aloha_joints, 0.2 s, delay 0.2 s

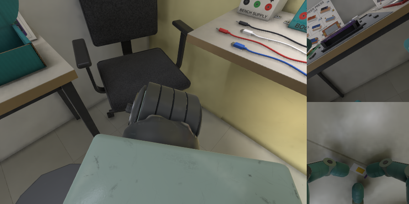R joints 12 35 -111 53 5 -18 -29, 85 -356 10, 0 0 -100, -77 64 0, 28, tips 0 -22 133, 18 11 132, -19 11 132. L joints 21 83 -19 125 -74 11 -117, 503 277 799, 75 -66 -6, -66 -75 -1, 142, tips 0 82 147, 71 -41 147, -71 -41 147. Torso joints 7. Base. Head -80 50. Camera 35 -75 1039, 11 -63 -77, -99 -17 0
[0.367, 1.442, -0.338, 2.186, -1.287, 0.195, -2.041, 1.00, 0.000, 0.082, 0.147, 0.071, -0.041, 0.147, -0.071, -0.041, 0.147, 0.218, 0.607, -1.936, 0.920, 0.088, -0.323, -0.504, 0.19, 0.000, -0.022, 0.133, 0.018, 0.011, 0.132, -0.019, 0.011, 0.132, 0.007, 0.000, 0.000, 0.000, -1.398, 0.872]

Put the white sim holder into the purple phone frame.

[0.367, 1.442, -0.338, 2.186, -1.287, 0.195, -2.041, 1.00, 0.000, 0.082, 0.147, 0.071, -0.041, 0.147, -0.071, -0.041, 0.147, 0.205, 0.577, -1.932, 0.850, 0.074, -0.280, -0.510, 0.19, 0.000, -0.022, 0.132, 0.019, 0.011, 0.132, -0.019, 0.011, 0.132, 0.007, 0.000, 0.000, 0.000, -1.397, 0.872]
